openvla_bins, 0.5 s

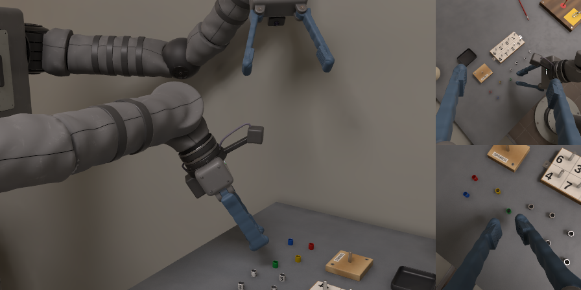R 63 153 788, 52 81 27, 11 24 -96, 22. L 119 -138 792, 7 91 -40, -100 5 -6, 124. Camera 395, 1 -97 -24

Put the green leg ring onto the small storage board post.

129 130 129 128 128 128 46 128 128 128 128 128 128 255
